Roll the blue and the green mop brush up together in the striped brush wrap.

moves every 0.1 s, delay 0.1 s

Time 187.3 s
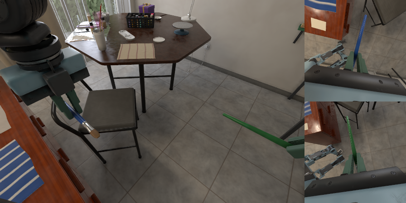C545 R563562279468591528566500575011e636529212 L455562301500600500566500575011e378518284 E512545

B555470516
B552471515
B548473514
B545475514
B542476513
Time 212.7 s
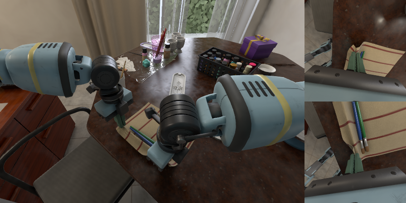C545 R509607294494600506575501566002e587536278 L473606326507600494555501583002e400535303 E512545

R508506510497529499500 L508507510501471504500
R509507509497529498500 L508507509501472504500e515497506
R508509508497526498500 L507509508502474503500
R505510506498522499500 L505510506502478503500
R503512503498516499500 L503512504501484503500
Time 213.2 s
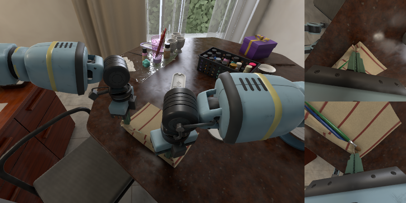C545 R513610298498600503597501525002e587538279 L477609330503600498512501599002e406535306 E512545

R501512502498511499513e495504502 L501512501501489502513
R500508501499506499500 L500508500501494501500
hold
hold
R500499500 L500499500
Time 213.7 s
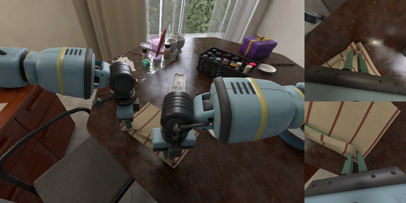C545 R514615299500600500600500507015e585540279 L478613331500600500493500600015e408536307 E512545

R500494500 L501494501
R501487501500500500504 L502487502500500500504
R505483504 L504482505
R509482509500500500503 L508482510500500500503
R517488517 L514489519
